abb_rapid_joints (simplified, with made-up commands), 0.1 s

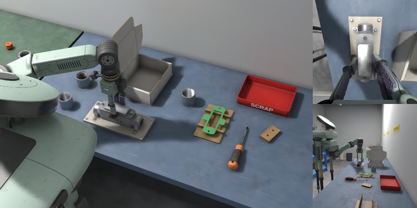R joints -68 107 68 125 63 97 -152, 577 3 88, 0 0 -100, 100 -1 0, 37. Torso joints 590. Base. Camera -346 -634 1249, 61 31 -72, 41 -91 -5
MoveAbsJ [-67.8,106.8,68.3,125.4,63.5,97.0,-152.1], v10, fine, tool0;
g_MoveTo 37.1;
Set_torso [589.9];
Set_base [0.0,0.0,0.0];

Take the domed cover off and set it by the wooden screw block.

MoveAbsJ [-67.8,107.0,68.0,125.1,63.1,97.3,-152.0], v20, fine, tool0;
g_MoveTo 1.0;
Set_base [-0.2,-0.2,0.0];
